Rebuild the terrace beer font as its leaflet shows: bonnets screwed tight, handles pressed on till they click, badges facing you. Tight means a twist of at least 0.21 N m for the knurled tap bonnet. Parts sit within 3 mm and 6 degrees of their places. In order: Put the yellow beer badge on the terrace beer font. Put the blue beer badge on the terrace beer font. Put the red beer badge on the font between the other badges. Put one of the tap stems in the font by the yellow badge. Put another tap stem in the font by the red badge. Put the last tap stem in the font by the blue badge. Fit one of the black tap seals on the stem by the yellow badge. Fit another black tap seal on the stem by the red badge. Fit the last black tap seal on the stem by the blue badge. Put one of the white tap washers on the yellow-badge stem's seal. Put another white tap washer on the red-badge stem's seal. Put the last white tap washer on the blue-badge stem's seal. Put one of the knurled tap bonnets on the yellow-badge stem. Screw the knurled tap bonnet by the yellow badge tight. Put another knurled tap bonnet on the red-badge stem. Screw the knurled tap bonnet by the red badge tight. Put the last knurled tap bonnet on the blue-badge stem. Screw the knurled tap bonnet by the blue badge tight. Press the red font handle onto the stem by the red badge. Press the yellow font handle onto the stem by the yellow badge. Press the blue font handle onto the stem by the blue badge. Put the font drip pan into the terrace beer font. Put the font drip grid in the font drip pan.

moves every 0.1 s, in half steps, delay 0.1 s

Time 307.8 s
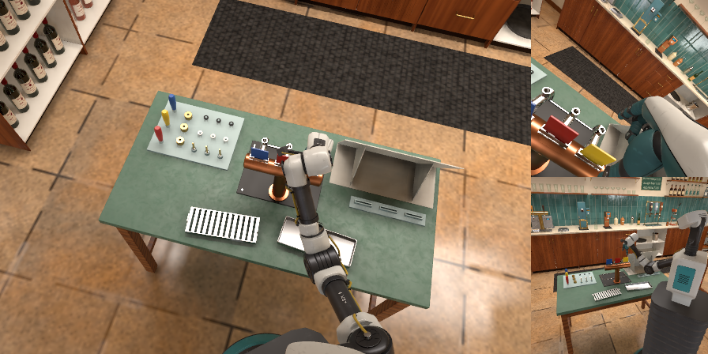C563 R553798429503599511521489597066t515492624i518603625m505543580r490540566l478540559e557805342

Rm501500495
Rm501501496
hold
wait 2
B498499502
B495497504
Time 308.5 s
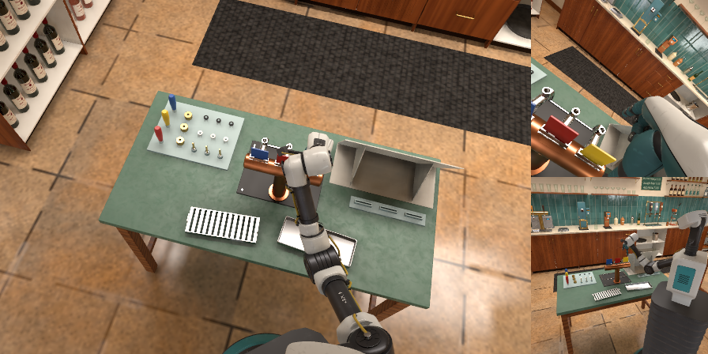C563 R552798429503599511521489597071t515488623i515605624m506543575r490540566l478540559e557805342

B492495506
B489493508
B486491510
B484489512
B481487514
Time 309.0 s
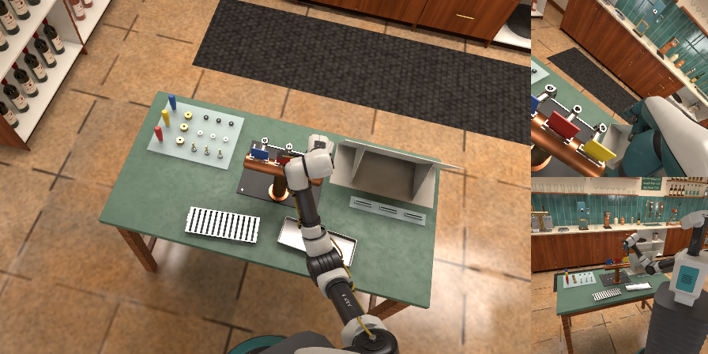C563 R553798426503599511518489598071t515488623i515605624m506543575r490540566l478540559e561805338

B478485516
B476483518
B474482520
B471480522
B468479524
